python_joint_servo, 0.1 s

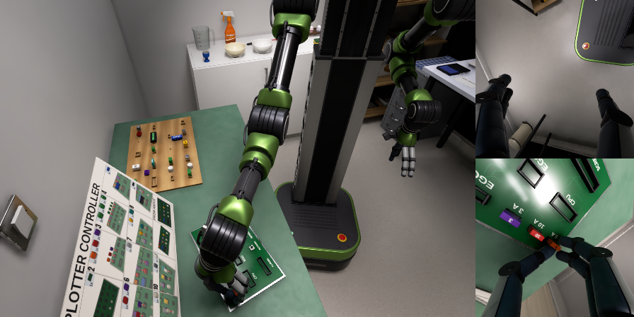R joints 12 45 47 -19 -85 -94, 722 -341 884, 12 34 -93, 7 94 35, 3, tips 0 -9 142, 12 15 147, -12 8 144. L joints 0 -52 138 0 -105 0, 164 221 833, 37 0 -93, -93 0 -37, 126, tips 0 75 145, 12 -74 147, -12 -74 147. Torso joints 645. Base. Camera 970 -267 1594, -71 -12 -69, -13 99 -4
right.servo_j([0.206, 0.778, 0.822, -0.336, -1.485, -1.643])
right.gripper.move(0.003)
right.move_thumb(0.000, -0.009, 0.142)
right.move_index(0.012, 0.015, 0.147)
right.move_middle(-0.012, 0.008, 0.144)
left.servo_j([0.005, -0.909, 2.417, -0.002, -1.830, -0.006])
left.gripper.move(0.126)
left.move_thumb(0.000, 0.075, 0.145)
left.move_index(0.012, -0.074, 0.147)
left.move_middle(-0.012, -0.074, 0.147)
torso.move(0.645)
base.move(0.000, 0.000, 0.000)

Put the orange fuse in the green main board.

right.servo_j([0.206, 0.777, 0.817, -0.336, -1.482, -1.641])
right.gripper.move(0.018)
right.move_thumb(0.000, -0.020, 0.147)
right.move_index(0.012, 0.017, 0.147)
right.move_middle(-0.012, 0.014, 0.146)
left.servo_j([0.002, -0.909, 2.417, -0.001, -1.830, -0.003])
